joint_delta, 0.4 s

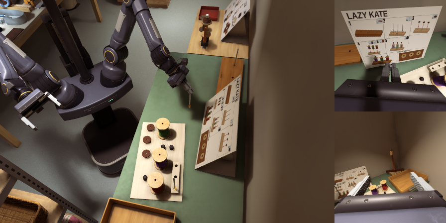R joints 2 -22 -6 135 115 25 42, 432 -219 399, 94 32 -7, 32 -94 -9, 110. L joints 30 12 26 106 108 -36 67, 536 379 246, 60 33 -73, 48 -88 0, 5. Torso joints 494. Camera 1125 -69 1089, -52 28 -81, 54 84 -6

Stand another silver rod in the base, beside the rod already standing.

R500500500500501499500500 L601457446486588568384495
